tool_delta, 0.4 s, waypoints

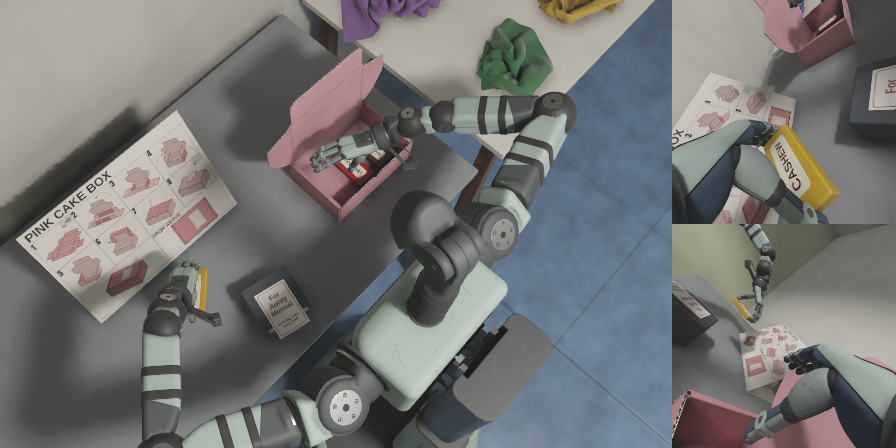R 23 1417 711, -54 82 -18, -78 -57 -26, 81, tips 13 -11 103, 17 89 104, 3 89 106, -11 90 102. L -273 1437 427, 1 100 -2, 1 -2 -100, 81, tips 13 20 98, 18 -96 100, 3 -95 103, -10 -97 98. Base. Camera 1585, 2 93 38, 100 -2 0

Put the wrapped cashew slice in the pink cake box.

R500500500500500500500t500500500i500500500m500500500r500500500 L510491498501500496500t499497501i500509503m500504501r500500500 B500500500
